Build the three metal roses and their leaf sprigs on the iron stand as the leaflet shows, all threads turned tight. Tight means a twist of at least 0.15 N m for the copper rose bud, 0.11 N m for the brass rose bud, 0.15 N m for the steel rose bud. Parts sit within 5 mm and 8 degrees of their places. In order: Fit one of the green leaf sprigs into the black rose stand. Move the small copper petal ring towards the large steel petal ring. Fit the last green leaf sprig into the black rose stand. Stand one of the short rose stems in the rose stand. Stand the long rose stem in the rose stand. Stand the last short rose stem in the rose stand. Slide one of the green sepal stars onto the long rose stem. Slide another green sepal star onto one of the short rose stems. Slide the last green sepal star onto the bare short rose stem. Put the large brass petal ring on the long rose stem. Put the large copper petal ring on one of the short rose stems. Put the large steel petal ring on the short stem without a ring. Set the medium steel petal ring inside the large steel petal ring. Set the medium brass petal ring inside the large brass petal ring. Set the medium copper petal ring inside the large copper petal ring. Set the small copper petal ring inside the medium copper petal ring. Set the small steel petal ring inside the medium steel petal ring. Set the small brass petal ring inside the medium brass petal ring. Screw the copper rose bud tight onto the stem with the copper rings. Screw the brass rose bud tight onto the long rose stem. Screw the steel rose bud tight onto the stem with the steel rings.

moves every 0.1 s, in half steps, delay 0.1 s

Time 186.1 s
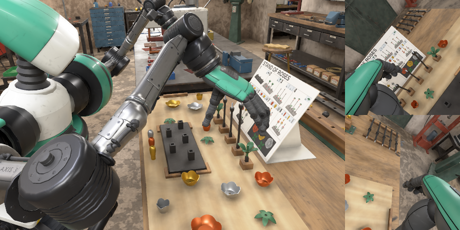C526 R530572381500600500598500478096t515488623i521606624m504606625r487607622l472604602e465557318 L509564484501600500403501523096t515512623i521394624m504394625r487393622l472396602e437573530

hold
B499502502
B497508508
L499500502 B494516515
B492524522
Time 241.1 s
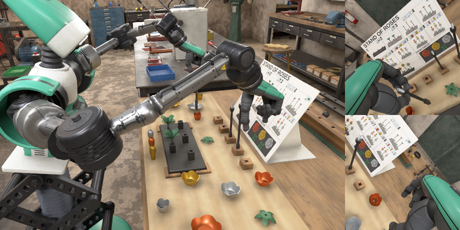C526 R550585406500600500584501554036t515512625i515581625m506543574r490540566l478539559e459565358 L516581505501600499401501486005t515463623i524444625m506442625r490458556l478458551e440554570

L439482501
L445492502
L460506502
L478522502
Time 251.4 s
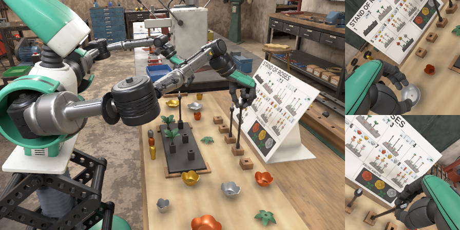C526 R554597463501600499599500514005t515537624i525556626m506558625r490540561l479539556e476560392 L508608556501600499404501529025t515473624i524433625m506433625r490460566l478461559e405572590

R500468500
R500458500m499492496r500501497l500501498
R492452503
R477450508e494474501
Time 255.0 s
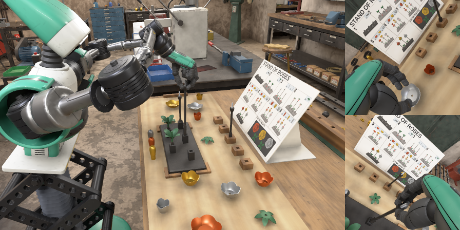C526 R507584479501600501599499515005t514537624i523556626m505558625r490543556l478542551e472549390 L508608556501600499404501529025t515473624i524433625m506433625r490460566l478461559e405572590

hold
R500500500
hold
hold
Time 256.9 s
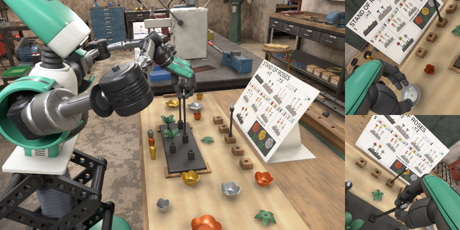C526 R505592478501600501599499515005t514537624i524556626m505558625r490543556l478542551e473551388 L508608556501600499404501529025t515473624i524433625m506433625r490460566l478461559e405573590

Rt500499500i500501500m500501500
Rt500499500i499502500
Rt500498500i499502500m500502500
R500500500t500498500i499502500m500502500
Rt500495500i500507500m500506500r500499501l500499501
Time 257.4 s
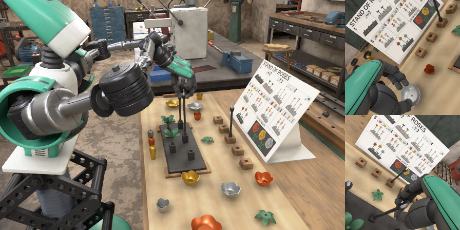C526 R505592478501600501599499515010t514534625i523558626m505560625r490543556l478542551e473551388 L508608556501600499404501529025t515473624i524433625m506433625r490460566l478461559e405573590

Rt500493500i500509499m500509500r500500503l500500503
Rt501494500m501506500r500499504l500499504
Rm501501500r500498507
Ri500501500l501497504
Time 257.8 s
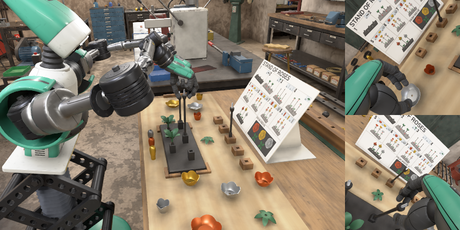C526 R505592478501600501599499515025t515528625i523567625m506568625r490542560l478541554e473551388 L508608556501600499404501529025t515473624i524433625m506433625r490460566l478461559e405573590

Rm500499500r500499505l501498503
R500496500r500500502l501499503
R500482500r500500501
R498464500r500500501
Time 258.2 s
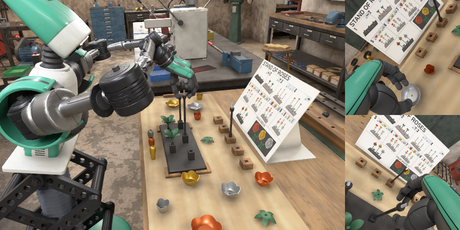C526 R505592478501600501599499515025t515527625i523567625m506567625r490540565l479539558e473551388 L508608556501600499404501529025t515473624i524433625m506433625r490460566l478461559e405573590

R498446500l500500501
R502438500
R510442501e493476509
R520456502e494478513
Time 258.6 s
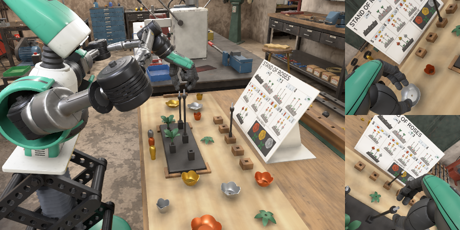C526 R506581478501600501599499514025t515527625i523567625m506567625r490540566l479539559e471547389 L508608556501600499404501529025t515473624i524433625m506433625r490460566l478461559e405572590

R538476504500502500500
R554496506
R570514508
R582526509
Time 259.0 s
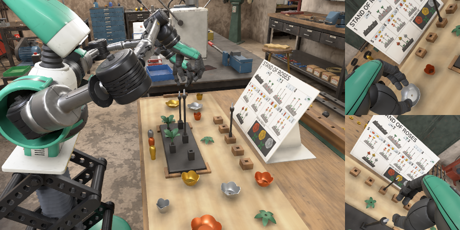C526 R514577479500600500599500514025t515527625i523567625m506567625r490540566l479539560e472547393 L508608556501600499404501529025t515473624i524433625m506433625r490460566l478461559e405572590

R587540510
R589548510e515524532
R587552510e514524536
R585550509498500498500e512524540
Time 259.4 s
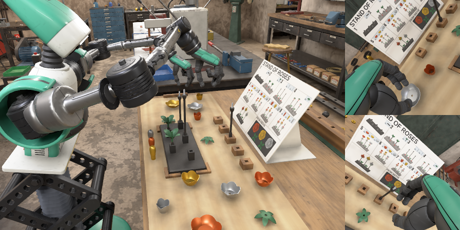C526 R532586482499600500599501514025t515527625i523567625m506567625r490540566l479539560e475552400 L508608556501600499404501529025t515473624i524433625m506433625r490460566l478461559e405572590

R576548508
R564540507
R550532505
R536524504
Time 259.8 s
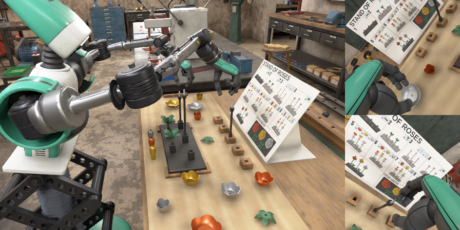C526 R547595483499600499599501514025t515527625i523567625m506567625r490540566l479539560e477557408 L508608556501600499404501529025t515473624i524433625m506433625r490460566l478461559e405573590

R520512502
hold
hold
hold
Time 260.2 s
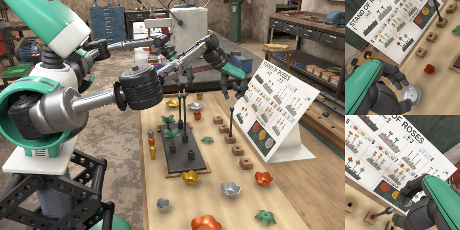C526 R551597484500600499599500514025t515527625i523567625m506567625r490540566l479539560e478559410 L508608556501600499404501529025t515473624i524433625m506433625r490460566l478461559e405573590

R500514500m500501500
R500528500
R500538500
R500534500
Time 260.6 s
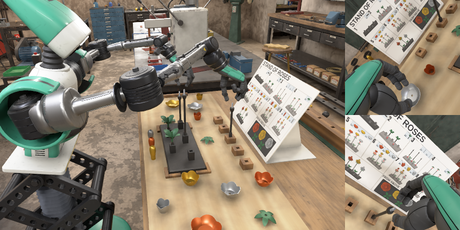C526 R551601484500600499599500514026t515527625i523567625m506567625r490540566l479539560e478561409 L508608556501600499404501529025t515473624i524433625m506433625r490460566l478461559e405573590

R500532500
R500526500
R500522500
R500518500
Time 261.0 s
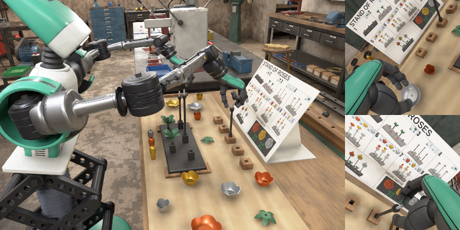C526 R551608484500600499599500514026t515527625i523567625m506567625r490540566l479539560e479564409 L508608556501600499404501529025t515473624i524433625m506433625r490460566l478461559e405573590

R500510500
hold
hold
Rt500504500i500498500m500498500
Rt500506500i500495500m500495500
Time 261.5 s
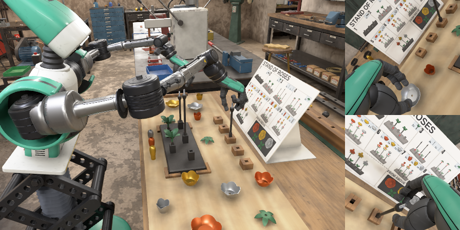C526 R551610484500600499599500514026t515527625i523567625m506567625r490540566l479539560e479564409 L508608556501600499404501529025t515473624i524433625m506433625r490460566l478461559e405573590

hold
Rt500505500i500495500m500495500
Rt500505500i500495500m500495500
Rt500505500i500495500m500495500
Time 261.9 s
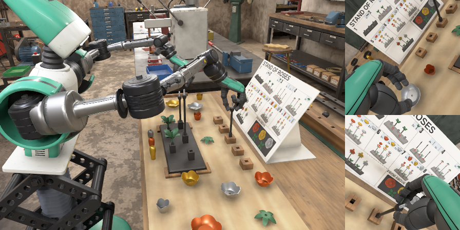C526 R551609484500600499599500514013t515534625i523561625m506561625r490540566l479539560e479564409 L508608556501600499404501529025t515473624i524433625m506433625r490460566l478461559e405573590

Ri500495500m500495500
Rt500504498i500498499m500499499
Rt501511496i499496498m500497498r500500498l500501498
Rt502518493i499493497m499494496r500500497l501500497
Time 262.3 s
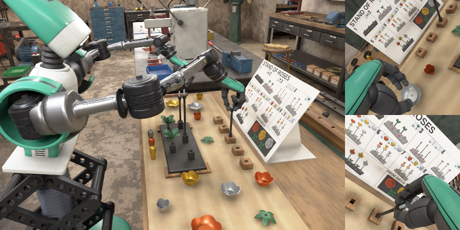C526 R551609484500600499599500514009t515535625i524559626m506559625r490540566l479539559e479564409 L508608556501600499404501529025t515473624i524433625m506433625r490460566l478461559e405573590

Rt502518494i498492497m499492497r500500497l501501497
Rt502516494r500500497l501501497
R498496500i498491497m500493497r500500497
R498486500r500500497l500500498
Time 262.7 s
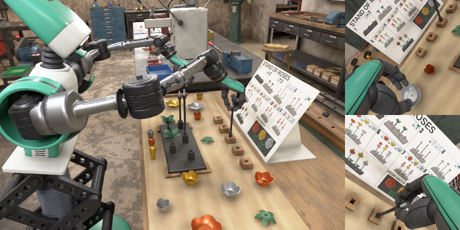C526 R551610484500600499599500514006t515538624i524559625m505558625r490540562l479540555e479564409 L508608556501600499404501529025t515473624i524433625m506433625r490460566l478461559e405573590

R498474500r500500497l500500498e496482502
R500462500
R496454498t501515495r500501497l500501498
R485454488
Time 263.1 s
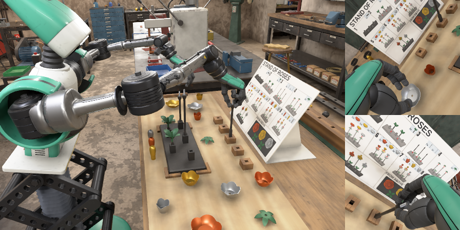C526 R551604484500600499599500514006t515538624i524559625m506558625r490540559l479540553e478561409 L508608556501600499404501529025t515473624i524433625m506433625r490460566l478461559e405572590

R474452477
R460454465r499501499l500501499
R449456456
R437456449e482472428
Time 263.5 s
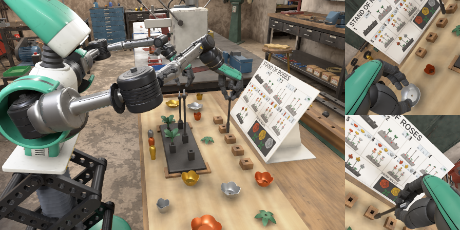C526 R545595479501600499599499514006t515538624i524559625m506558625r490542557l478542551e477557399 L508608556501600499404501529025t515473624i524433625m506433625r490460566l478461559e405572590

R430456444r500501499
R424456439500500502500
R424458437
R426462440
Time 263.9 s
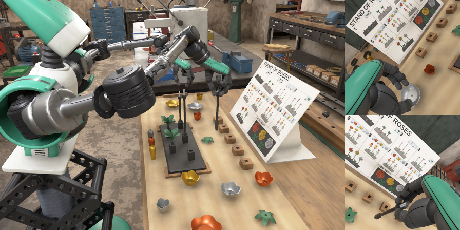C526 R531586467501600500599499514006t515538624i524559625m506558625r490542556l478542551e471552383 L508608556501600499404501529025t515473624i524433625m506433625r490460566l478461559e405572590

R430468444
R437474449e466492442
R443480453500500504500e467492450
R450486460
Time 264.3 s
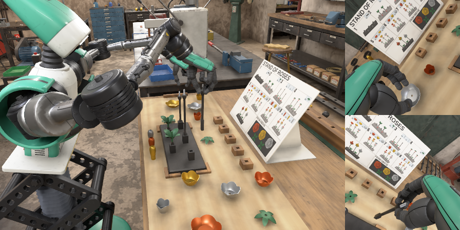C526 R517580455501600500599499514006t515538624i524559625m506558625r490542556l478542551e465551371 L508608556501600499404501529025t515473624i524433625m506433625r490460566l478461559e405572590

R457496467
R472512477
R485528486
R494534495
